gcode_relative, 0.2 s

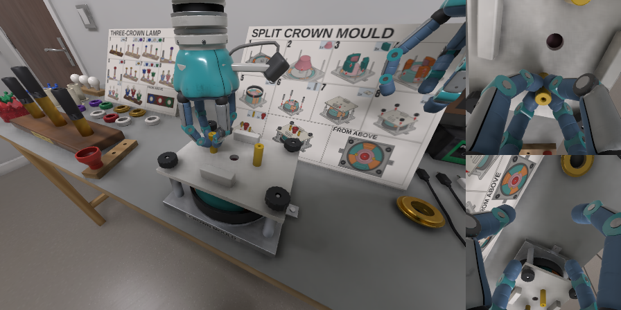R 369 -257 191, 0 0 -100, -77 63 0, 70, tips 0 -41 123, 42 0 123, 0 42 123, -42 0 123. L 382 33 112, 0 -2 -100, -82 -57 1, 6, tips 0 9 122, 9 0 122, 0 -10 122, -10 0 122. Base. Head 0 38. Camera 161 0 252, 79 0 -62, 0 -100 0

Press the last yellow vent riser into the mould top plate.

T1 G91 G1 X-0.3 Y0.0 Z0.1
T2 G91 G1 X0.1 Y0.4 Z-2.6 A0.0 B0.0 C0.0 S0.0
T2 M100 (thumb) 0.0 -0.6 -1.0
